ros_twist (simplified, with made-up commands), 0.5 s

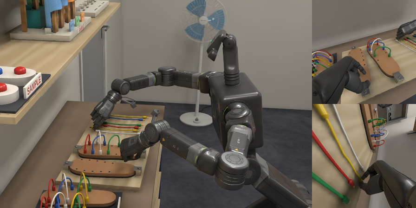R 636 -180 33, 59 -9 -80, 14 99 0, 0, tips 15 37 124, 16 58 125, 6 44 64, -10 40 57, -22 41 52. L 462 215 87, -7 -47 -88, -99 15 0, 10, tips 15 -29 124, 15 -64 125, 7 -44 74, -10 -41 66, -21 -39 60. Base. Camera 469 1746 911, -6 -93 -37, -100 5 3

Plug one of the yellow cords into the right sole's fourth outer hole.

right_twist: {linear: {x: 0.125, y: -0.019, z: -0.011}, angular: {x: 0.01, y: 0.07, z: -0.02}}
right_gripper: {position: 0.000}
right_thumb: {thumb_x: -0.001, thumb_y: -0.013, thumb_z: 0.005}
right_index: {index_x: -0.001, index_y: 0.011, index_z: 0.004}
right_middle: {middle_x: 0.000, middle_y: 0.000, middle_z: 0.006}
right_ring: {ring_x: -0.001, ring_y: 0.003, ring_z: 0.003}
right_little: {little_x: 0.001, little_y: -0.001, little_z: 0.004}
left_twist: {linear: {x: 0.000, y: 0.000, z: 0.000}, angular: {x: 0.00, y: 0.00, z: 0.00}}
left_gripper: {position: 0.011}
left_thumb: {thumb_x: 0.000, thumb_y: 0.000, thumb_z: 0.000}
left_index: {index_x: 0.000, index_y: 0.000, index_z: 0.000}
left_middle: {middle_x: 0.000, middle_y: 0.000, middle_z: 0.000}
left_ring: {ring_x: 0.000, ring_y: 0.000, ring_z: 0.000}
left_little: {little_x: 0.000, little_y: 0.000, little_z: 0.000}
cmd_vel: {linear: {x: 0.000, y: 0.000}, angular: {z: 0.000}}
